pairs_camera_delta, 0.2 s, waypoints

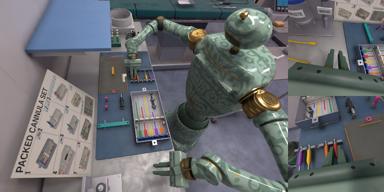R -71 -126 931, 5 98 18, -98 8 -16, 11. L 50 291 541, -76 33 57, 9 -81 59, 14. Base. Camera 727, 9 -57 -82

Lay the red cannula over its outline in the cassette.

R: position x=+1 y=-2 z=-4 rotation rx=+0.0 ry=+0.0 rz=-0.1 grip=-11 | L: position x=+0 y=+0 z=+0 | base forward=+0 left=+0 turn_left=+0.0
